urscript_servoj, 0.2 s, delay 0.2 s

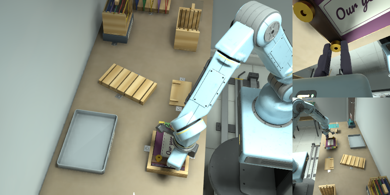R joints -27 32 20 111 -28 47 -116, 410 315 866, 0 0 -100, -34 -94 0, 20. Torso joints 443. Camera 474 866 1859, 7 -62 -78, -99 -14 3
servoj([-0.4671, 0.5522, 0.3549, 1.9331, -0.4939, 0.8230, -2.0267])
rq_move(185)
set_torso([0.443])

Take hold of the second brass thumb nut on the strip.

servoj([-0.5301, 0.5444, 0.2782, 1.9306, -0.4286, 0.8121, -1.8166])
rq_move(255)
